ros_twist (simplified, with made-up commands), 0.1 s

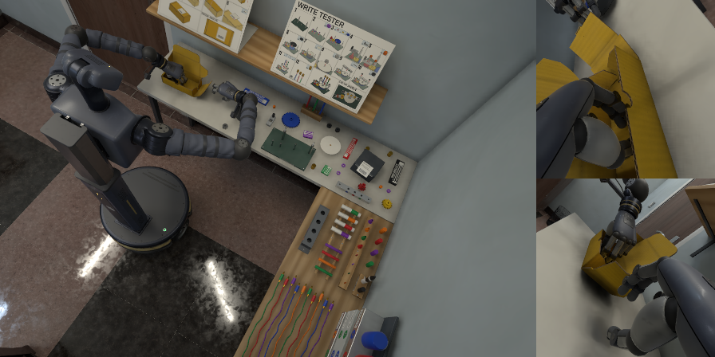R 549 -215 870, 24 48 -84, -1 87 49, 42, tips 15 18 124, 24 75 125, 6 75 125, -10 40 66, -21 39 59. L 547 33 819, 27 0 -96, -17 98 -5, 16, tips 17 -33 123, 23 -63 125, 7 -66 126, -10 -40 66, -22 -39 60. Base. Camera -424 -790 2324, 42 9 -90, 44 -89 12

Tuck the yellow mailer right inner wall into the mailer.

right_twist: {linear: {x: -0.002, y: 0.038, z: -0.065}, angular: {x: 0.16, y: -0.01, z: 0.00}}
right_gripper: {position: 0.042}
right_thumb: {thumb_x: 0.000, thumb_y: 0.000, thumb_z: 0.000}
right_index: {index_x: 0.000, index_y: 0.000, index_z: 0.000}
right_middle: {middle_x: 0.000, middle_y: 0.000, middle_z: 0.000}
right_ring: {ring_x: 0.000, ring_y: 0.000, ring_z: 0.000}
right_little: {little_x: 0.000, little_y: 0.000, little_z: 0.000}
left_twist: {linear: {x: 0.000, y: 0.000, z: 0.000}, angular: {x: 0.00, y: 0.00, z: 0.00}}
left_gripper: {position: 0.033}
left_thumb: {thumb_x: -0.005, thumb_y: 0.014, thumb_z: -0.001}
left_index: {index_x: 0.000, index_y: 0.000, index_z: 0.000}
left_middle: {middle_x: 0.000, middle_y: 0.000, middle_z: 0.000}
left_ring: {ring_x: 0.000, ring_y: 0.000, ring_z: 0.000}
left_little: {little_x: 0.000, little_y: 0.000, little_z: 0.000}
cmd_vel: {linear: {x: 0.000, y: 0.000}, angular: {z: 0.00}}
